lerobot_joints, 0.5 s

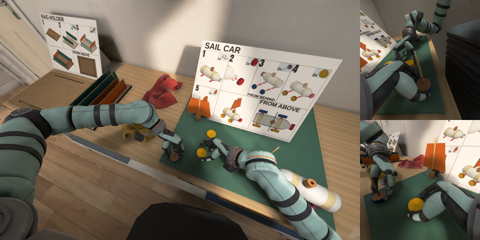R joints 19 29 -32 126 54 -66 69, 392 -8 16, -18 68 -71, 97 26 0, 24, tips 15 13 105, 14 61 105, 5 38 53. L joints 62 61 -68 112 128 -60 -6, 356 94 19, -52 -11 -85, -21 98 1, 20, tips 12 -17 104, 12 -60 105, 5 -38 53. Torso joints 164. Base. Head 11 42. Camera 192 17 515, 55 15 -82, 19 -98 -5
{"right_j1.pos": 19.1, "right_j2.pos": 29.1, "right_j3.pos": -32.1, "right_j4.pos": 126.3, "right_j5.pos": 54.0, "right_j6.pos": -66.1, "right_j7.pos": 69.0, "right_grip.pos": 30, "right_thumb_x.pos": 14.8, "right_thumb_y.pos": 12.8, "right_thumb_z.pos": 104.6, "right_index_x.pos": 13.9, "right_index_y.pos": 60.6, "right_index_z.pos": 105.3, "right_middle_x.pos": 5.4, "right_middle_y.pos": 37.8, "right_middle_z.pos": 52.6, "left_j1.pos": 61.5, "left_j2.pos": 61.2, "left_j3.pos": -67.8, "left_j4.pos": 112.4, "left_j5.pos": 127.7, "left_j6.pos": -60.1, "left_j7.pos": -5.9, "left_grip.pos": 24, "left_thumb_x.pos": 11.8, "left_thumb_y.pos": -16.7, "left_thumb_z.pos": 104.1, "left_index_x.pos": 12.2, "left_index_y.pos": -60.2, "left_index_z.pos": 104.9, "left_middle_x.pos": 5.3, "left_middle_y.pos": -37.7, "left_middle_z.pos": 52.6, "t1.pos": 163.6, "forward.pos": 0.0, "left.pos": 0.0, "turn_left.pos": 0.0, "pan.pos": 11.4, "tilt.pos": 42.4}

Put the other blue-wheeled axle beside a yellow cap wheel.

{"right_j1.pos": 19.1, "right_j2.pos": 29.1, "right_j3.pos": -32.1, "right_j4.pos": 126.2, "right_j5.pos": 53.9, "right_j6.pos": -66.2, "right_j7.pos": 68.9, "right_grip.pos": 51, "right_thumb_x.pos": 11.8, "right_thumb_y.pos": 3.0, "right_thumb_z.pos": 104.2, "right_index_x.pos": 12.1, "right_index_y.pos": 76.2, "right_index_z.pos": 104.9, "right_middle_x.pos": 5.4, "right_middle_y.pos": 37.2, "right_middle_z.pos": 60.8, "left_j1.pos": 61.5, "left_j2.pos": 61.2, "left_j3.pos": -67.8, "left_j4.pos": 112.4, "left_j5.pos": 127.7, "left_j6.pos": -60.0, "left_j7.pos": -5.9, "left_grip.pos": 6, "left_thumb_x.pos": 12.9, "left_thumb_y.pos": -36.6, "left_thumb_z.pos": 99.2, "left_index_x.pos": 15.2, "left_index_y.pos": -40.6, "left_index_z.pos": 99.1, "left_middle_x.pos": 5.3, "left_middle_y.pos": -37.7, "left_middle_z.pos": 52.5, "t1.pos": 163.5, "forward.pos": 0.0, "left.pos": 0.0, "turn_left.pos": 0.0, "pan.pos": 11.3, "tilt.pos": 42.4}
